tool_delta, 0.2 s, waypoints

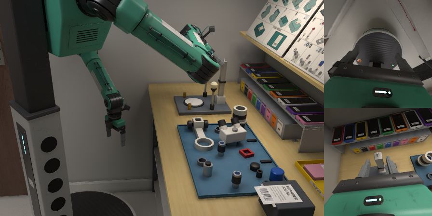R 286 457 1495, 77 63 6, 9 -1 -100, 48. L -221 842 1400, 0 100 0, 68 0 -73, 110. Base. Camera 1494, 1 43 90, 100 -2 0

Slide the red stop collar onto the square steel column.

R498513474501498503513 L500500500500500500500 B500500500
